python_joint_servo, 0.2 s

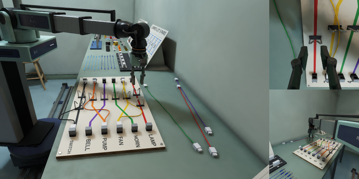R joints 22 90 151 151 0 -90 -126, 756 -291 85, 0 0 -100, -97 -24 0, 28. Torso joints 606. Camera 760 -1053 415, -2 90 -44, 100 4 4
arm.servo_j([0.390, 1.566, 0.151, 0.151, -0.002, -1.563, -2.206])
arm.gripper.move(0.028)
torso.move(0.606)

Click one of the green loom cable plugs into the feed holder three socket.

arm.servo_j([0.287, 1.555, 0.153, 0.153, 0.002, -1.552, -2.118])
